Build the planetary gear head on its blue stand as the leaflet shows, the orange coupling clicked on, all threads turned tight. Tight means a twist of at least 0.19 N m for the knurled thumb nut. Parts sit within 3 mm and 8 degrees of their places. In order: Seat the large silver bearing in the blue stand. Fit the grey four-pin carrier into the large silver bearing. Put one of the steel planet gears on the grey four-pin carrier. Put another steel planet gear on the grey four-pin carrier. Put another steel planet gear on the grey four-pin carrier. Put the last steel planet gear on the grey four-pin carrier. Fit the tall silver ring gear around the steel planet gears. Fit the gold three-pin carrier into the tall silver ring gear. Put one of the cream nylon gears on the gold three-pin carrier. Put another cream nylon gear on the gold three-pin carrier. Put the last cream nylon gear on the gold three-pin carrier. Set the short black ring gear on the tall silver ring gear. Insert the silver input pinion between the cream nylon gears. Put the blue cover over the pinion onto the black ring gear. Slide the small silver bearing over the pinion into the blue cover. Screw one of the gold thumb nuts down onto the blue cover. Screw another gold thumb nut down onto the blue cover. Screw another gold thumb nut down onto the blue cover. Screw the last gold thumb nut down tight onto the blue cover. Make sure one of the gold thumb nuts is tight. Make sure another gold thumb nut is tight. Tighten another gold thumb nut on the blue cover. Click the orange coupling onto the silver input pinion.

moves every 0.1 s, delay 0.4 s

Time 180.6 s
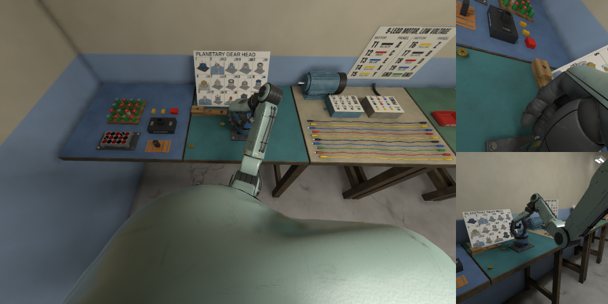C560 R517663387500600501422500563025t519533649i531577649m508577650r487548579e520648301

R475499493i499496500
R471499471i500499500
R488500468
R510500480t505507499
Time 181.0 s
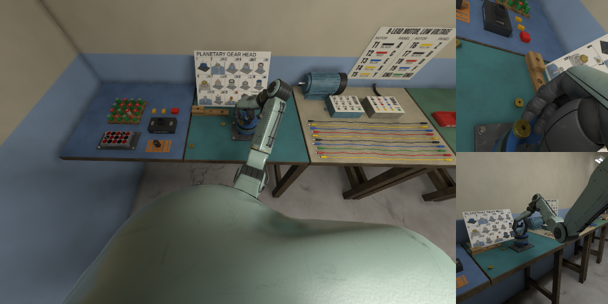C560 R524664395499600499422500562024t520535649i531579650m508578650r487548579e523642307

R526501507t501501499
R529501530
R513501532
R491501520
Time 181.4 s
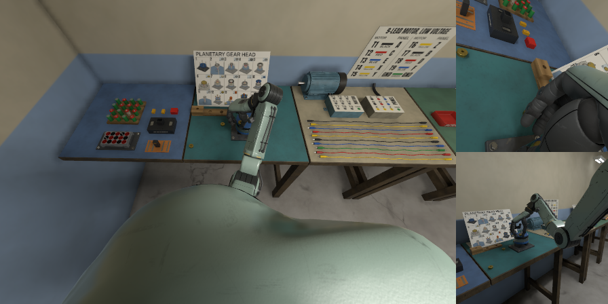C560 R518663386500600501422500563024t519534649i531577650m508577650r487548579e521649300

R475499493i499497500
R471499471i499499500
R488500468t505504500
R510500480t505507500i500501500
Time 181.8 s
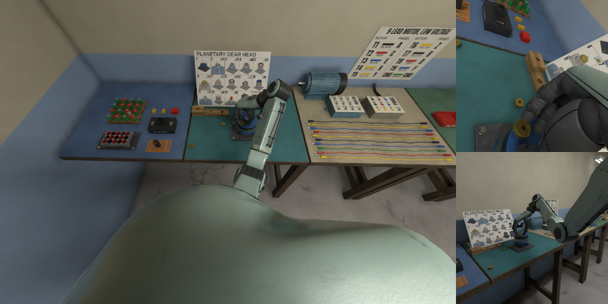C560 R525664394499600500422500562025t520535648i532580650m508578650r487548579e524643306

R526501507t501502500i500501500
R529501530
R513501532
R492501520i499496499
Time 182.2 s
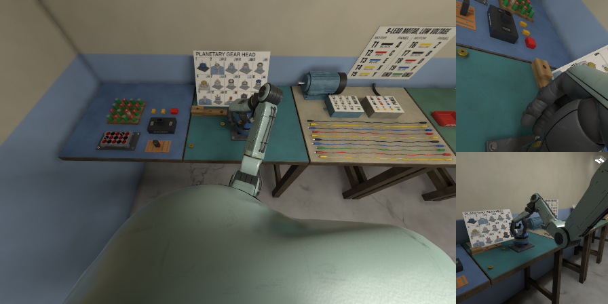C560 R517663387500600500422500563025t519533648i530577650m508577650r487548579e520648301

R475500493i500497499
R471500473t499500500i500499500
R491500482t505503500
R513500502t506508499
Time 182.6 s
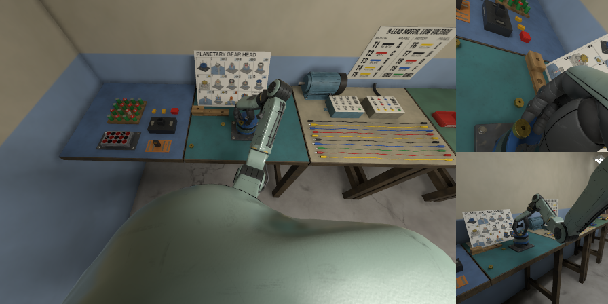C560 R524664395499600499422500562024t520535649i531579650m508578650r487548579e523642307

R516500509t502502500
R508501505t500501500
hold
hold
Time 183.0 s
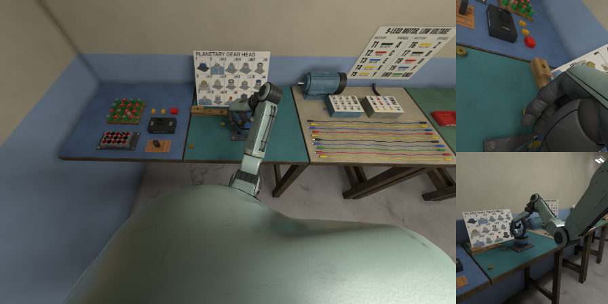C560 R519663390501600501422500563025t519533649i531577650m508577650r487548579e522646304

Rt499499500
hold
hold
hold
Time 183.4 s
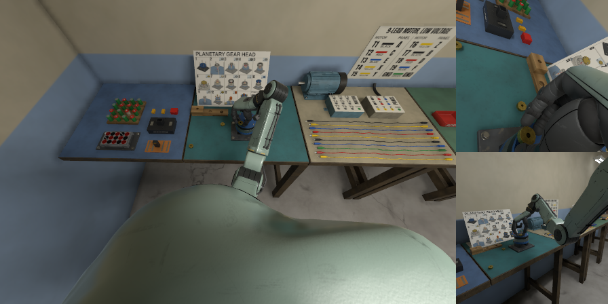C560 R522664391500600500422500563023t520535649i530577650m508577650r487548579e522645304

R500500500
hold
hold
R497500486
